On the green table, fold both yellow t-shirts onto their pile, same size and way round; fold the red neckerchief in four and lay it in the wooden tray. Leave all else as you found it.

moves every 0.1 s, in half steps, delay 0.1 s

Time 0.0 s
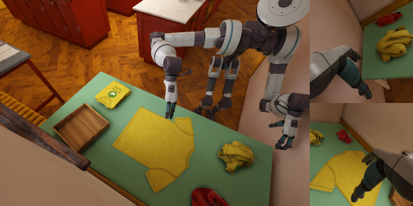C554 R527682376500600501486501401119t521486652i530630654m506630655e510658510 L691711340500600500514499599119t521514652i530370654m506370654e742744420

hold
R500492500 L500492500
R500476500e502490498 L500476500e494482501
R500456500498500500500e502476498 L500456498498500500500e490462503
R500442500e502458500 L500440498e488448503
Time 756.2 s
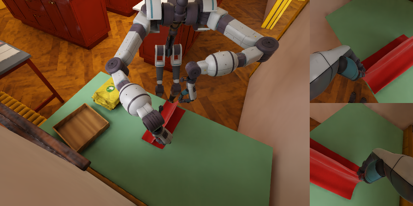C554 R511714338469591526579540454000t518551653i531559654m505562656e447657428 L554714409453587514433455559000t521452654i529438655m506441654e670630446

R515528491503500508500 L517530490505496506500
R515528491503502508500 L517528490505494506500e515514513
R513528493503502506500 L517526490505494506500e515510511
R511530493505502506500 L515528493505496506500
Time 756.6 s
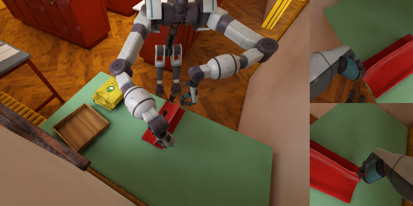C554 R514719337465589529577545454000t518551653i531559654m505562656e453658425 L557719407449585515433450556000t521452654i529438655m506441654e673633449

R511530493505500508500 L513530493505498506500
R513526491503500508500 L513528491503498506500
R511530493503500508500 L513530493503496506500
R509534493505502508500 L512532495505496506500
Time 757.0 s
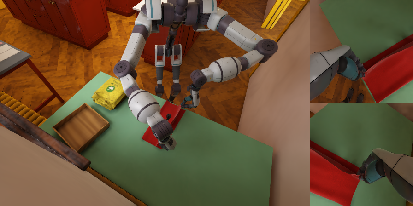C554 R516725335461586532574550455000t518551653i531559654m505562656e460659423 L560725406446582517434446553000t521452654i529438655m506441654e675637451

R509532493505502508500 L509530493505496506500
R507526493 L507526493
R504520496500500504500 L506520497502498502500
L502510500e500500502
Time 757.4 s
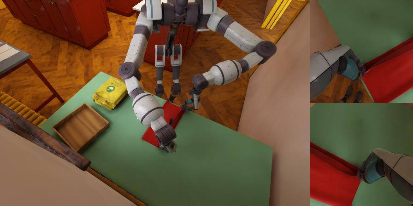C554 R517730334458584534572554456000t518551653i531559654m505562656e466660422 L561730405443581518435443550000t521452654i529438655m506441654e676641453

R502502500500500502500 L500504500500500502500e500496502
hold
R500504502
hold
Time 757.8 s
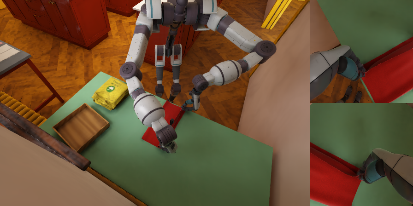C554 R517731334457583535571555456000t518551653i531559654m505562656e467660422 L561731405443580518435443550000t521452654i529438655m506441654e676640453

hold
hold
hold
R496494502500500498500 L496494502500500498500
R490488505498500496500 L492488505498500496500
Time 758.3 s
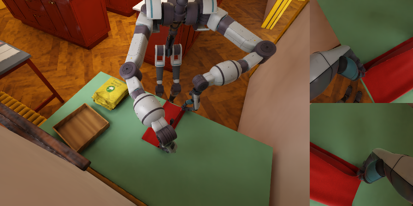C554 R517731334457584534571554456000t518551653i531559654m505562656e466660422 L561731405443580518435443550000t521452654i529438655m506441654e676640453

R483480508497500494500 L485480507495502494500
R481476512497500494500 L479476512495502494500
R479474512495500494500 L475474514495502494500
R479474514495500492500 L479474512495502494500
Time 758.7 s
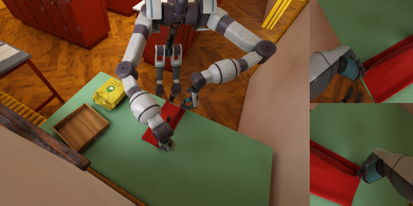C554 R514726336461586532573551455000t518551653i531559654m505562656e458660424 L557726407446583516434447553000t521452654i529438655m506441654e674638450

R477474512495500492500e451494514 L479474510495504492500
R477474512497500492500e453492514 L477472512495504492500
R479472512497500492500 L477474512495502492500e476478478
R477476512497500492500 L479476514495502494500
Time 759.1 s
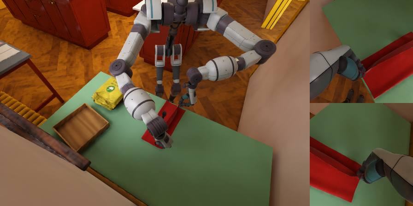C554 R509721339465589530576545453000t518551653i531559654m505562656e449659427 L553721409450586514432452556000t521452654i529438655m506441654e670635447

R479472512495500492500 L479472512495504494500
R479474512495500492500 L479474512495504494500
R477474512497500494500 L479474512495502492500
R477472512497500494500 L477474512495502492500
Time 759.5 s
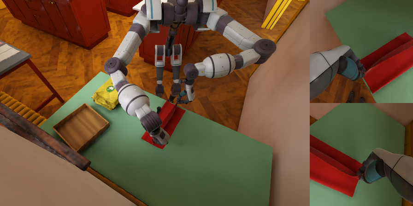C554 R505716341469591526578540452000t518551653i531559654m505562656e441658431 L550716411454588512432457559000t521452654i529438655m506441654e665632443

R477474512497500492500 L477474512495504494500
R479474514495500492500 L479474512495504494500e474478482
R479474512495500492500 L479474514495504494500e472476482
R479472512497500492500 L479472514495502492500
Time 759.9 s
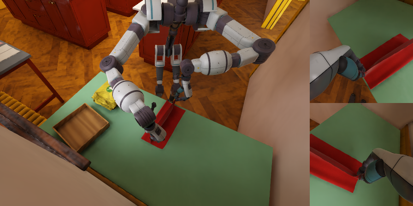C554 R501711343474594523580535451000t518550653i531559654m505562656e434658435 L545711414458590509431462562000t521452654i529438655m506441654e660628440

R477474512497500492500 L477474512495502492500
R477476514497500492500 L477476512495502494500
R477476514495500494500 L477476512495504494500
R477476512495502494500 L477476514493504495500
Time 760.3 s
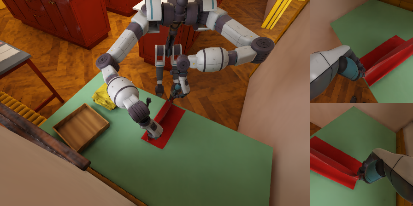C554 R497706346478595521582529450000t518550653i531559654m505562656e427657439 L541706416462592507431467564000t521452654i529438655m506441654e655625437

R477476514495500492500 L475476514493504493500
R475476514497500492500 L475476514495502492500
R473474514497500492500 L475474514495502494500e462474483
R473474512497500492500 L475474514493504495500
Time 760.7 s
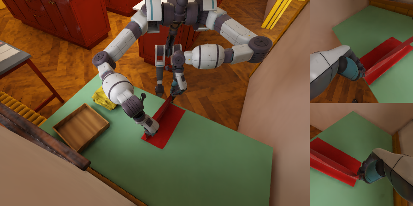C554 R492701348483597518583524449000t518550653i531559654m505562656e421656443 L536701419466594504431473567000t521452654i529438655m506441654e648621433

R473476514497500492500 L475476514493504495500
R473480516495500492500e468490527 L473480514495504494500
R473486516495500492500e466490529 L471486517495502494500
R469494517495500494500 L469492517493502495500
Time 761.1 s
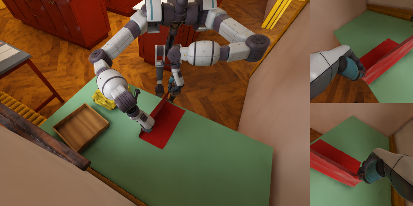C554 R487696351488598515584518449000t518550653i531559654m505562655e414655449 L531696421470595501432478570000t521452654i529438655m506441654e640617430

R469504517497500494500 L470502519495502494500
R473504514497500494500 L473504514495502494500
R490510505500500498500 L490510505500502498500
R508518495504500504500 L510518495504498504500
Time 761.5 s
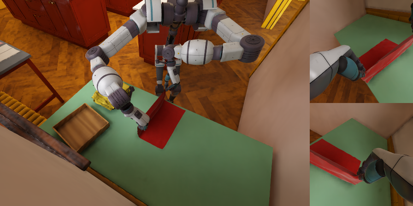C554 R482698354491599513584515448000t518550653i531559654m505562655e410655454 L526697424473596498432482571000t521452654i529438655m506441654e632617428

R525522486507500507500 L525524486507496507500
R533526483507500509500 L531528483507496507500
R529528485505500510500 L529528483507498507500
R523526486503500508500 L523526486507496507500
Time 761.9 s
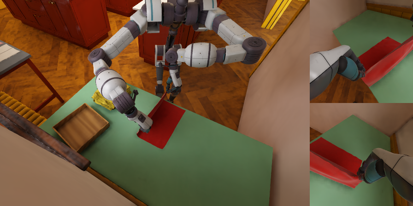C554 R488703351486597518583522449000t518550653i531559654m505562655e416657448 L532702422468595502431475569000t521452654i529438655m506441654e641622430

R521524486503500508500 L521524488507496507500e537514515
R523524488505500508500 L523524488507496505500
R525524488505500508500 L523526486505498506500
R523524486505500508500 L525524486505498506500
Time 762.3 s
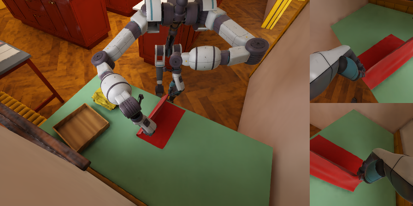C554 R491707349481596521582527450000t518550653i531559654m505562655e422658443 L536707419464593506431470566000t521452654i529438655m506441654e647625433

R523526486503500508500 L523524488505498508500
R523524486503500508500 L523524488507496507500
R523524488503500508500 L521526488507496507500
R523524488505500508500 L523524486507496505500
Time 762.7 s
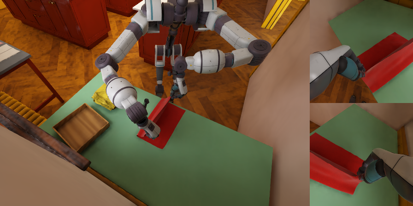C554 R496712346476594523581533451000t518550653i531559654m505562656e428659439 L540712417460591509431464563000t521452654i529438655m506441654e654629437

R523526488505500508500 L523524486505496506500e529510515
R523526486505500508500 L525524486505496506500
R523526486503500508500 L523524488505498508500
R525524488503500508500 L523524488507498507500
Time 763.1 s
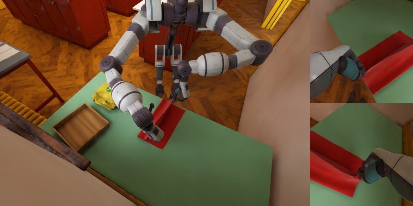C554 R500717344471592526579538452000t518550653i531559654m505562656e436660435 L544717414456589511432459560000t521452654i529438655m506441654e660632440

R523524488503500508500 L525524488507496507500
R523524486505500508500 L523524486505496508500
R523526486505500508500 L523526486505496508500
R525524486505500508500e542494476 L523526486507496507500
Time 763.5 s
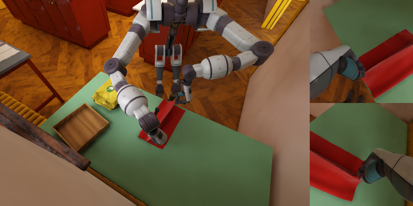C554 R505722341467590529577544453000t518551653i531559654m505562656e444661431 L548722412451586514433453557000t521452654i529438655m506441654e666636444

R523524486505500510500 L525524486507496507500
R523522486503500510500 L523524488505496508500
R525526488503500508500 L523526488505496508500e522510518
R523524488503500508500 L525524486505496506500
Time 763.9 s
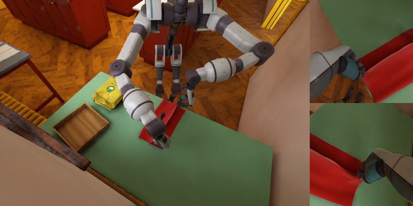C554 R509727339461586532574550454000t518551653i531559654m505562656e452660426 L553727409447583516434447553000t521452654i529438655m506441654e670639448

R525524486505498508500 L525522486505498506500
R523524486505498508500 L525524488505496508500
R521518488503500506500 L521518490505496506500
R515512493501500506500 L513512493504498504500
